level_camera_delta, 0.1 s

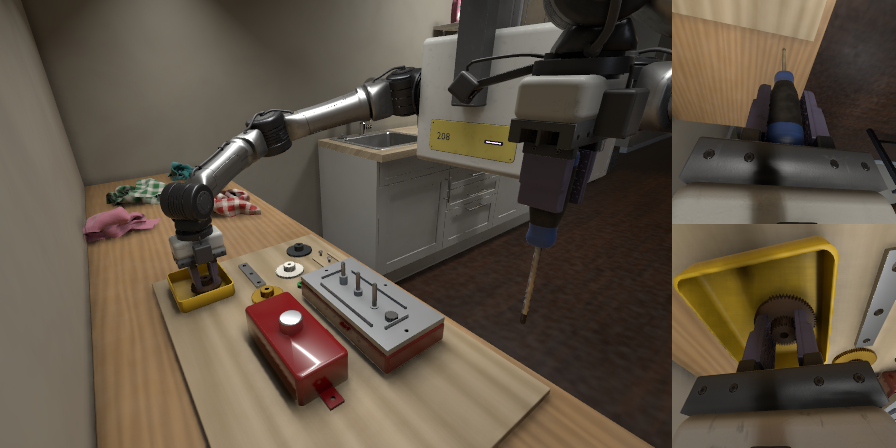R -293 387 626, 0 100 0, 82 0 57, 24. L 206 110 317, 0 100 0, 82 0 57, 29. Base. Camera 427, -1 40 92, 100 3 0

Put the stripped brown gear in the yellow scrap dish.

R501505500500500501513 L500500500500500500472 B500500500
